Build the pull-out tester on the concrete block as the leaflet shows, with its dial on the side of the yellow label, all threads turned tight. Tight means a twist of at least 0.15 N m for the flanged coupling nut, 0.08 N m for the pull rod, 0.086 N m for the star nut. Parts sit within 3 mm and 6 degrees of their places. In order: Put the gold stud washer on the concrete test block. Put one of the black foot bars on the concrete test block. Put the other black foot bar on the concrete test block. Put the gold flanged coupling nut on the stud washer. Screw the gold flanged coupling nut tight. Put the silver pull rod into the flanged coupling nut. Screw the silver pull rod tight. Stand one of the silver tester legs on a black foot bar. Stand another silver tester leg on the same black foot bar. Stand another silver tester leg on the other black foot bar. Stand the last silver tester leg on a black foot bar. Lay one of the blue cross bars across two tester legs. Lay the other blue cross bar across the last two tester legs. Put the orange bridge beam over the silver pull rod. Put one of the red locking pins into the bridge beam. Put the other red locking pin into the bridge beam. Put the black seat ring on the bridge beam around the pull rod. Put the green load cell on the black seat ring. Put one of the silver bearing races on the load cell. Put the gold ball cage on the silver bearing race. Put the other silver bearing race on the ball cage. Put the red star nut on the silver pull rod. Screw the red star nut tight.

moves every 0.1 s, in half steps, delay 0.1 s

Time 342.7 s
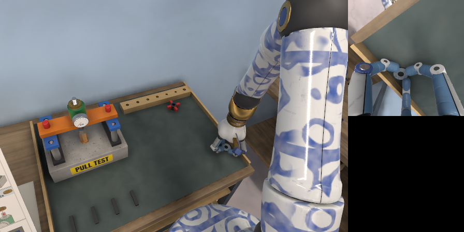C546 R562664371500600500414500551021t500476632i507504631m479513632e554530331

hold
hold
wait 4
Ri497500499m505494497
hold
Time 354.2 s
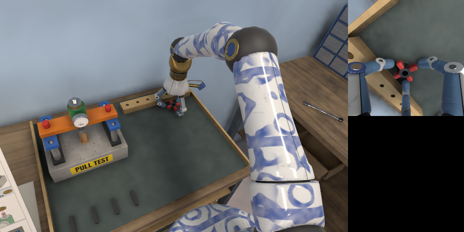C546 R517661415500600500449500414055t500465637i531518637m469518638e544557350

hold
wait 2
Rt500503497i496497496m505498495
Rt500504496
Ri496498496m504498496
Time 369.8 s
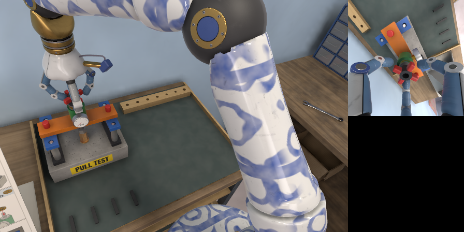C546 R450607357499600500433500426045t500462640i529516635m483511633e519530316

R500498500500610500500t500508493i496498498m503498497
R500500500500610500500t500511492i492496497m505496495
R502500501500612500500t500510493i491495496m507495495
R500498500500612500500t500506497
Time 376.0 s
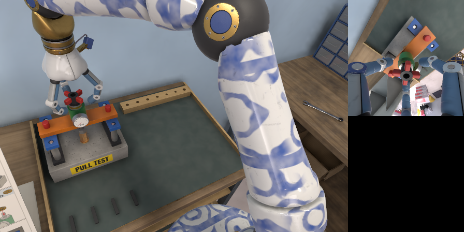C546 R450607358500600500572500431061t500461641i534519641m467520641e523533323

hold
hold
Rt500504496i496498494m504497494
Rt500505494
R500500500500502500500i496498494m504497494
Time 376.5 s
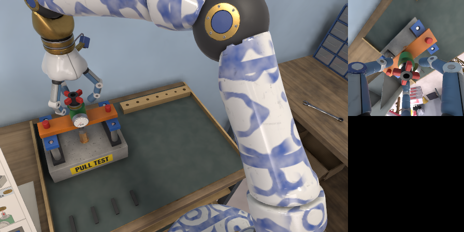C546 R450607357500600500573500432059t500462640i532519640m468519639e523533323

R502500501500504500500i496498496m501499499
R502500501500506500500t500501499i496497498m499500501
R500498500500510500500t500502498i496497499
R500498500500520500500t500503498i496497500
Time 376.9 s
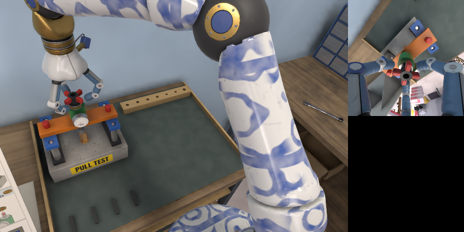C546 R450607357500600500571500429050t500466635i526515633m470517636e523533323

R500500500500536500500t500503498i495497500
R501500498500568500500t500503499i495498500
R501500498500596500500t500503500i495497500
R500500500500608500500i495498500
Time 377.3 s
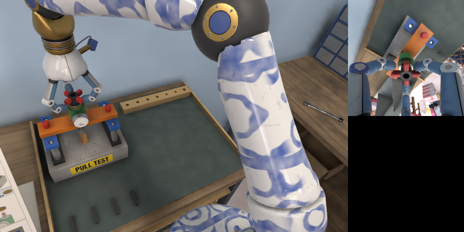C546 R450607357500600500539500408044t500470633i522512633m469517636e522531321

R500500500500610500500i495497499
R500500500501612498500t500504500i494497499
R500500500501612498500t500506500i499500499
R500500500500612500500
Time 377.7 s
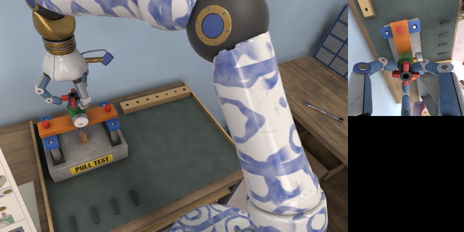C546 R450607357500600500459500409038t500474633i517509633m469517636e519530317

R500500500500612500500t500504500
R500498500500612500500t500503500
R500498500500612500500t500499499i497499499m503498499
R500500500500612500500t500501498i493497497m507496498
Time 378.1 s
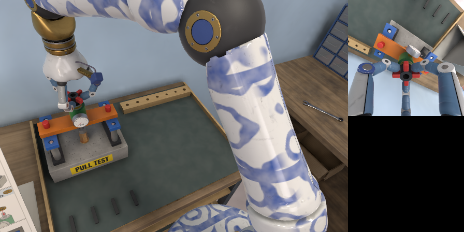C546 R450607357499600500405499468036t500478633i519510633m469517636e517529313

R500500500498612499500t500503497i490496495m510494496
R500500500498612499500m510495496
R500500500501612498500t500504498m510495495
R502500501501610498500
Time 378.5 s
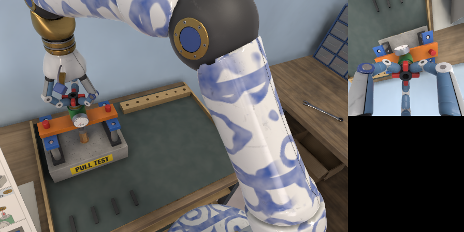C546 R450607357499600500412500548031t500479631i516507632m471516635e514529310

R502500501500610500500
R502498501500612500500t500502499
R502498501500612500500
R502500501500612500500i492500496
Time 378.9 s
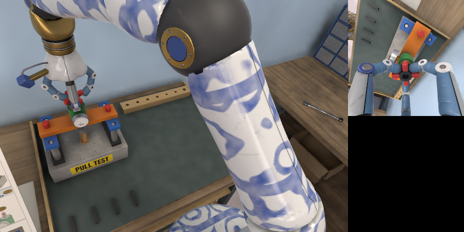C546 R450608357500600500476500597031t500480631i516506631m471516635e511529307

R503498499500612500500
R501498498501612498500
R501498498501612498500
R503498499500612500500m509494495
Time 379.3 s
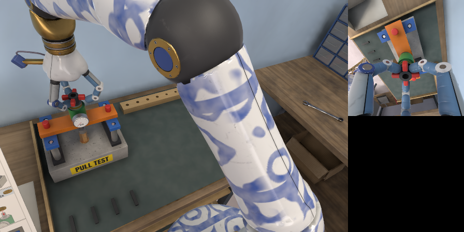C546 R450608357500600500546500589031t500480631i516506631m471516635e509529304

R503498499502612501500
R501498498501612498500
R501498498501612498500
R500498500500610500500i491501496
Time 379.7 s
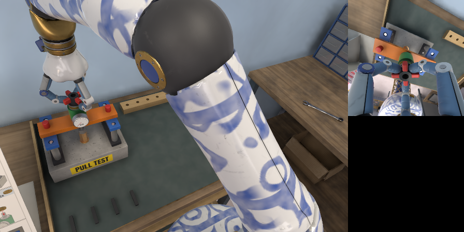C546 R450608358500600500596500526031t500480631i516506631m471516635e507530301

R501498498500604500500i492501497
R501498498501566498500
R499498497501524498500
Rm511495495
